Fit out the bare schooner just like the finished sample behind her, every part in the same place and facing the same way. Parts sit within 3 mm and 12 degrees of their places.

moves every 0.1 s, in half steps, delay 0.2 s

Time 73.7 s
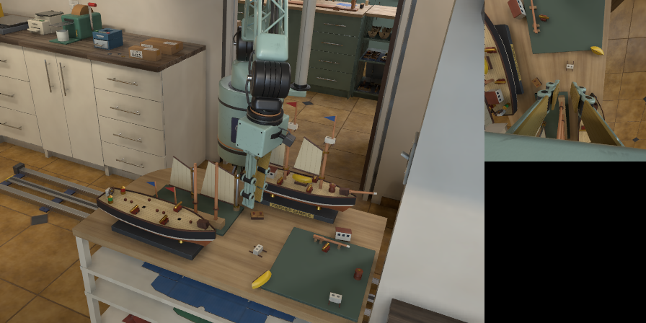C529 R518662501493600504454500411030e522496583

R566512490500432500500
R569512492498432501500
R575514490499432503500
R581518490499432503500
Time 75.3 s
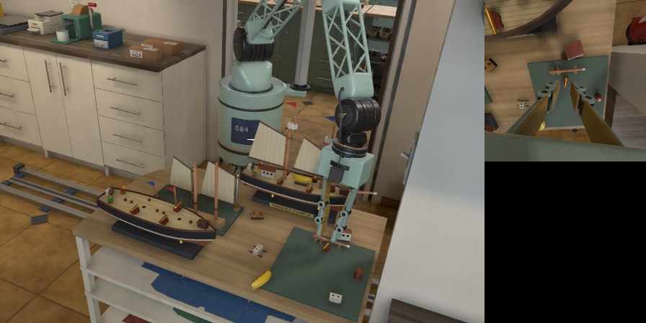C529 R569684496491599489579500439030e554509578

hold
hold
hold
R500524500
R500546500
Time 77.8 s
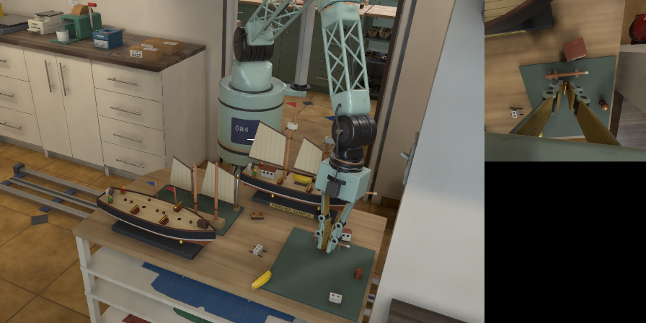C529 R569693495492599489579500438014e555515573

R472440499500516500500
R446438497500524500500
R422444494503530501500
R407456493503536501500
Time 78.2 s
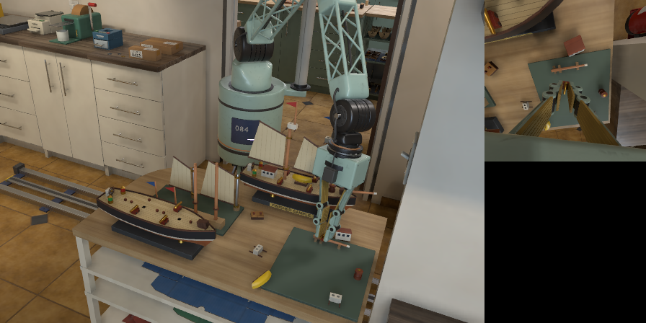C529 R563680495491599489571499430014e550507578

R401466493503542501500
R398474492501550502500
R398480492501558502500
R401482495501562504500
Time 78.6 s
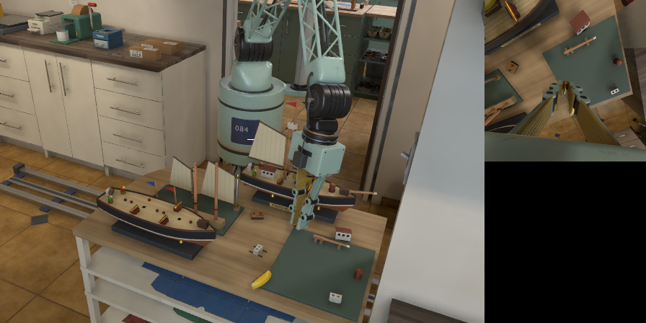C529 R542672493489599493545499411014e537503579

R404486498501564504500
R412488502501566502500
R417488504501566502500
R422488507501566502500
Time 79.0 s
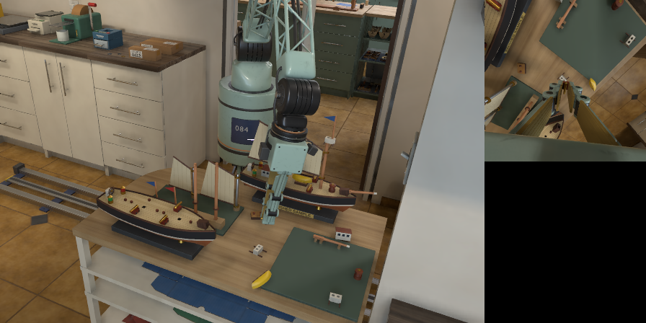C529 R523669492487599499503499400014e528503578

R425488508503566501500
R426488512503564501500
R427488514501566502500
R425488517501566502500
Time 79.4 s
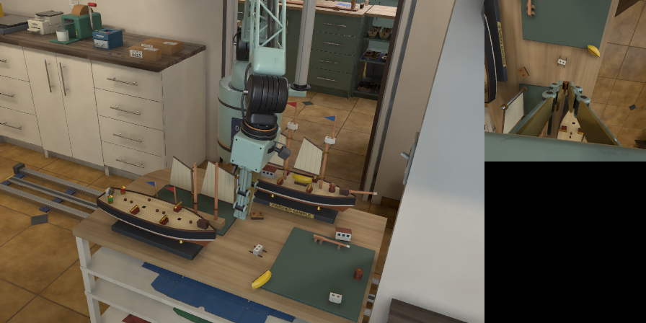C529 R504666494489599507448500414014e514503577

R424488519503564501500
R425486523503564501500
R422486526501566502500
R417486530500566500500
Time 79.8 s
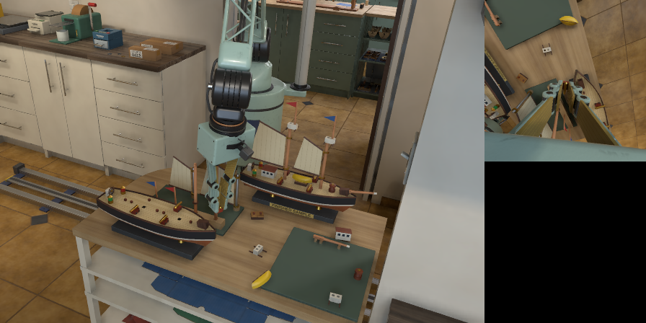C529 R489663497493599511416500445014e505503577

R413486535500564500500
R408484541502560499500
R408486546503554501500
R406492546503548501500
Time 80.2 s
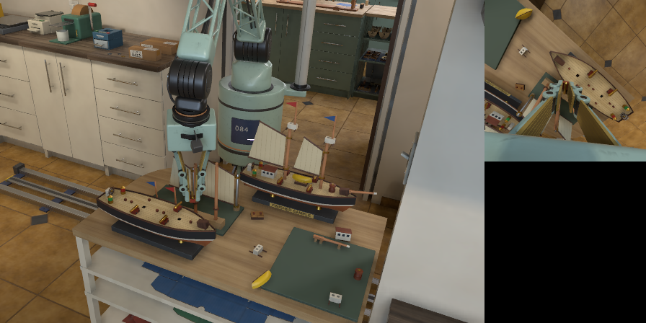C529 R470660504500599513400501493014e492501581

R407500544501540502500
R415512541501532502500
R430524536503526501500
R449534525503520503500
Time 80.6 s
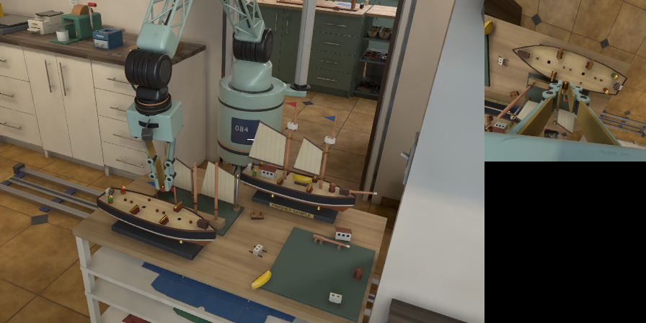C529 R449659514505599512404501528014e477498587

R469540515501514504500
R487534504499508504500
R496522501
R500512500
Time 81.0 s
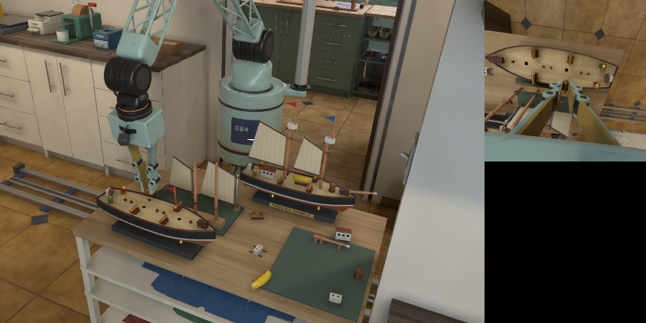C529 R440666519506599513409501542014e468502588

R500508500500500500500
hold
hold
hold
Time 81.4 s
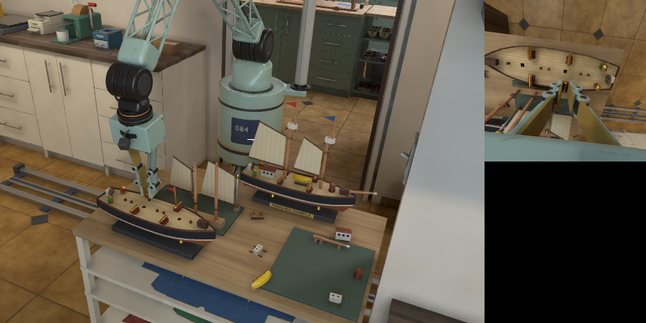C529 R439669519506599513409500542014e468503586

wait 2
R500502500
R499506498
R499508498
R500510500
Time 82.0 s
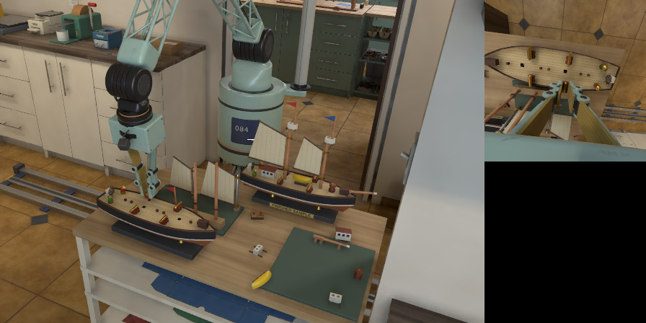C529 R439669519506599513409500542014e468504586

R500510500
R500508500498502501500
R500508500
R500508500
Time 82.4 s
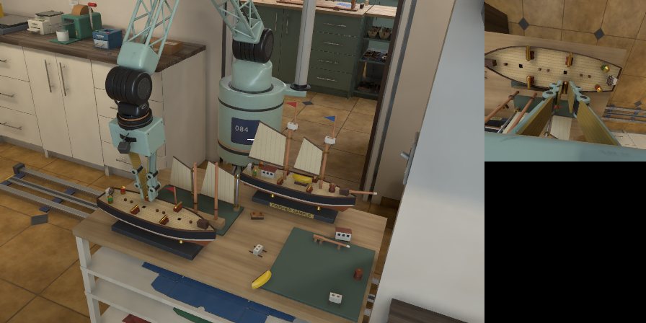C529 R439672519506599512410500543014e467505585

R500508500
hold
hold
R500500500
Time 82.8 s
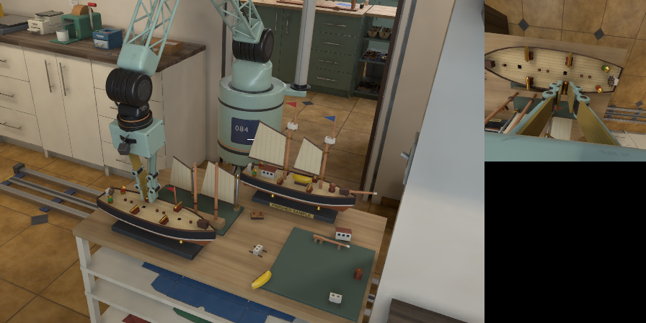C529 R439673519506599512410500543014e467505585

hold
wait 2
R500500500500500500510
hold
hold
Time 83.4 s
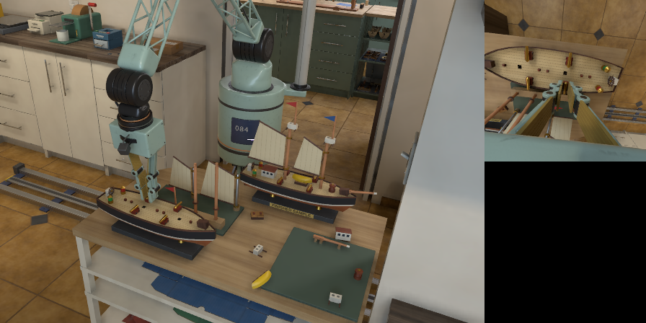C529 R439673519506599512410500543014e467505585

hold
hold
hold
R500474500500500500538
R504446499
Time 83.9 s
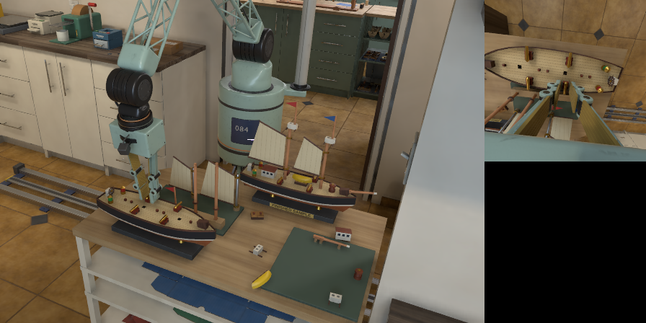C529 R439673519506599512410500543024e467505585

R520426489500498500500
R539430477500498500500
R563442462500498500500
R582456454500498500500
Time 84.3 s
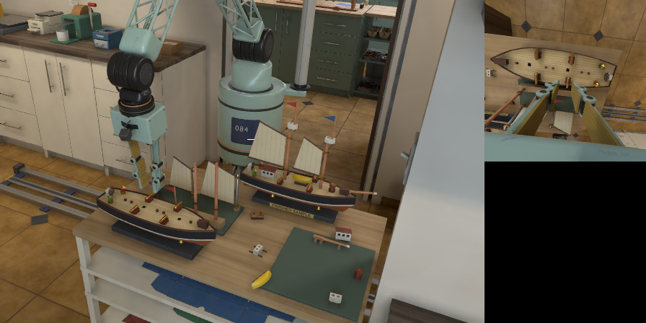C529 R443659516505599511409500542049e472498590

R592470446498496501500
R595478445498496501500
R595486445498496501500
R596492447496496499500
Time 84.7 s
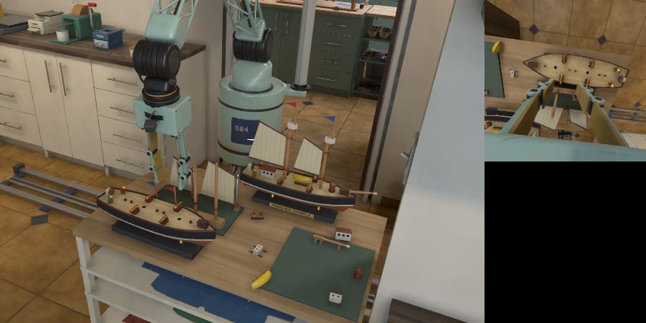C529 R463650505503599510408499540062e485496588

R599492448494496500500
R600492452494494500500
R603494455493494498500
R606494464493494498500
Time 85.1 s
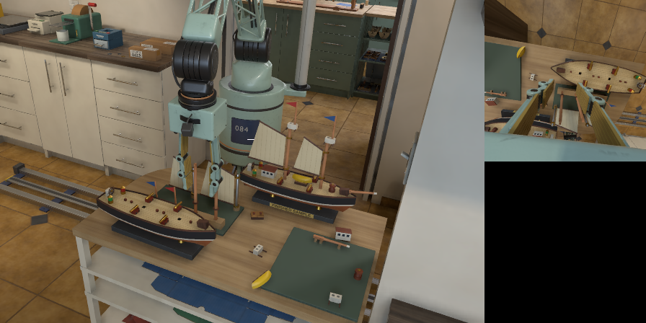C529 R484649494501600508407498537062e498497584

R607492475492492501500
R608494481492492501500
R609492491491494499500
R610492501491492499500
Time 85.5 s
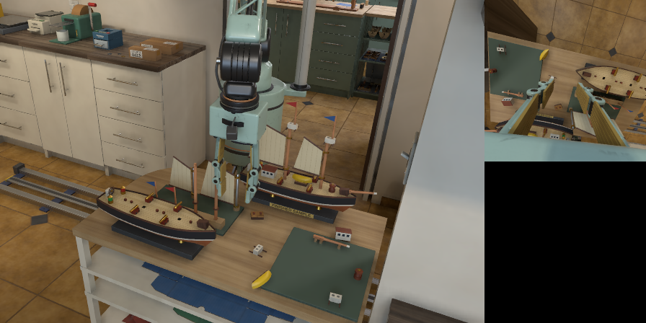C529 R505647489500600504405499532062e508497583

R609492512491492499500
R608492519494492500500
R604492526494492500500
R604492535493494498500
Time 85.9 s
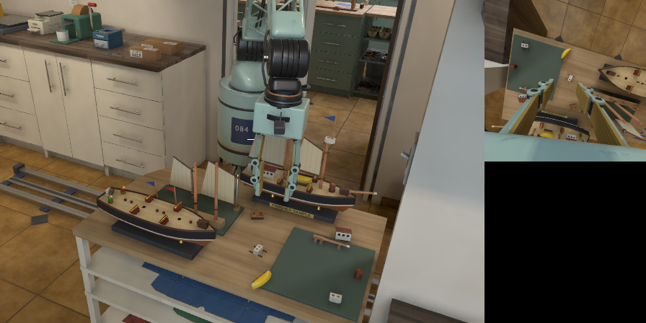C529 R529646490499600498404499527062e522493586

R602494540493494498500
R601500542496494499500
R599510545496494499500
R597522544496494499500
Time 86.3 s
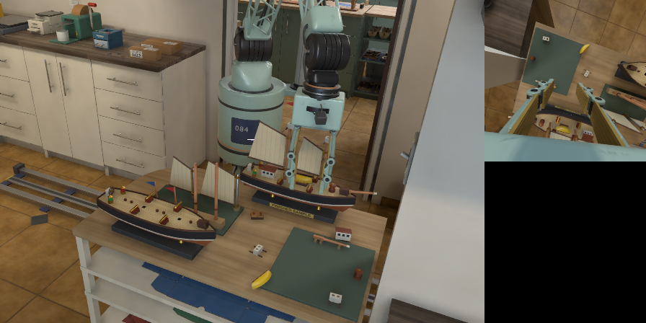C529 R552645498498600492402499522062e535487594

R590538542497494499500
R584556537499496498500
R569576530499496496500
R555588526497496497500
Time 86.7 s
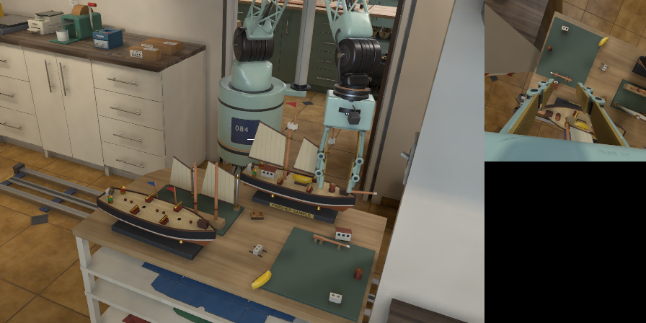C529 R573651508497599489402499518062e548485599

R537594517
R525590511499498498500
R512580504499498498500
R506564504
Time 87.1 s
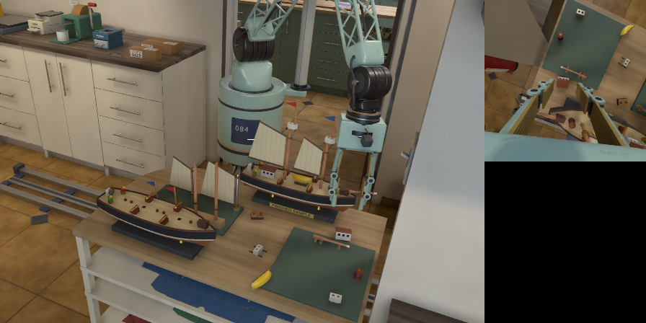C529 R585673513497599487401499516062e560496592

R501544502497498497500
R500528500
R500514500
R500508500
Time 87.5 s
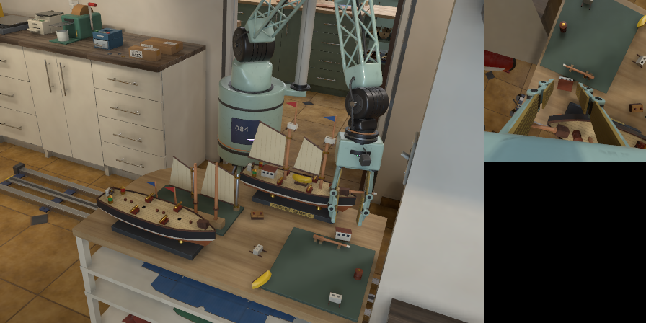C529 R585683513498599486401500515062e562502587

R500506500
R500502500
hold
hold
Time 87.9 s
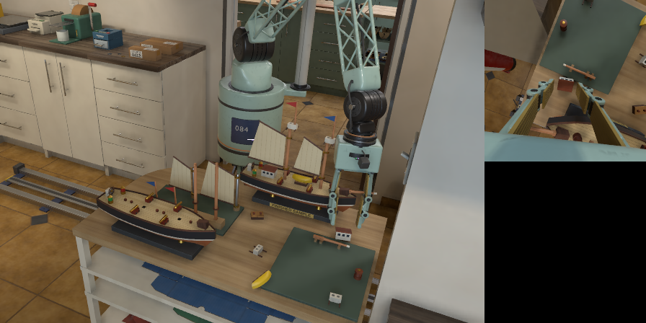C529 R585685513498599486401500514062e563503586

hold
R500506506504502501500
R499514511506504500500
R499528503
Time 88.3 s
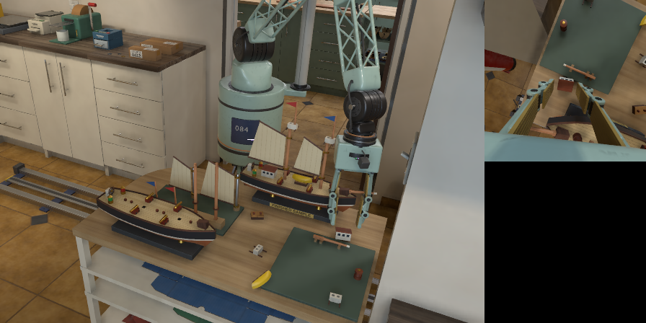C529 R585685514498599486401500515062e562503586

R498534494
R497532491
R498522494
R499512496
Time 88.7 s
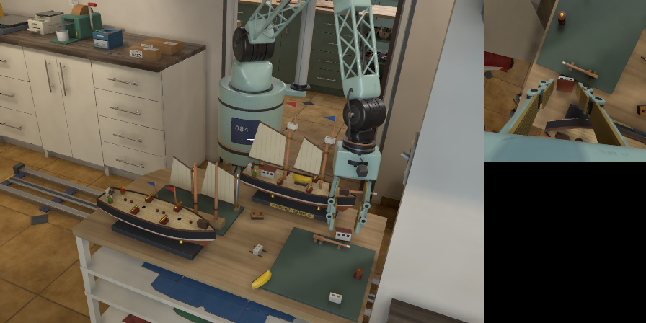C529 R585692513498599489401500516062e563508582

R501508497
hold
hold
hold
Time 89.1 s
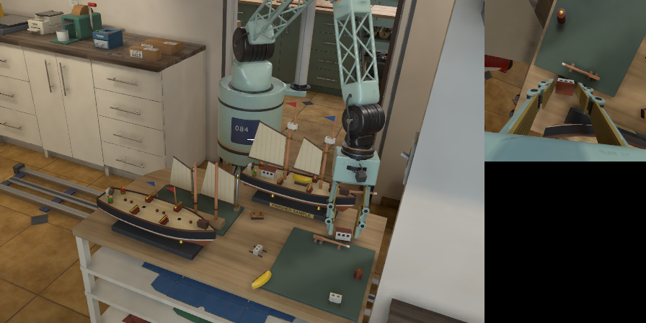C529 R585694513498599489401500516062e564510581

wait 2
R498500501500500500460
R500500500500500500460
R500500500500500500460
R500500500500500500460
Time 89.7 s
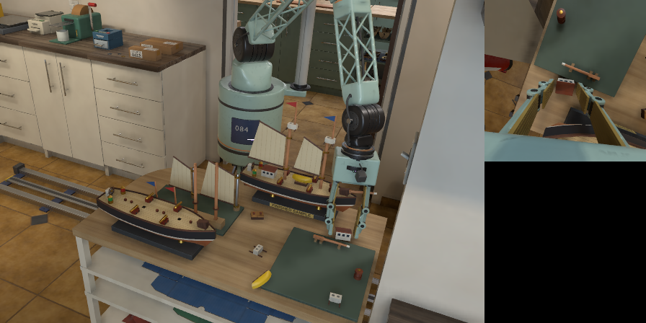C529 R585694513498599489401500516061e564510581

R500500500500500500460
R500500500500500500490
R500500500500500500490
R500500500500500500490
hold
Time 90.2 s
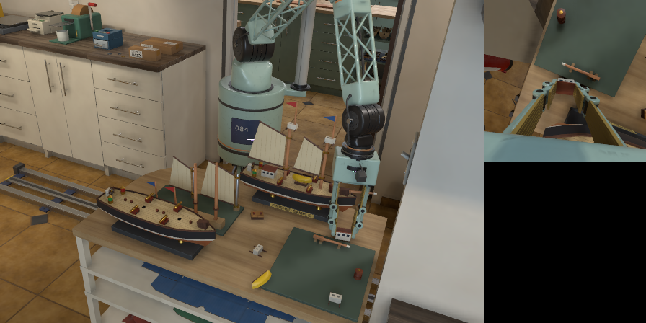C529 R585694513498599489401500516045e564510581

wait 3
R502482506
R501460510
R501440516
R502434518
R504424518
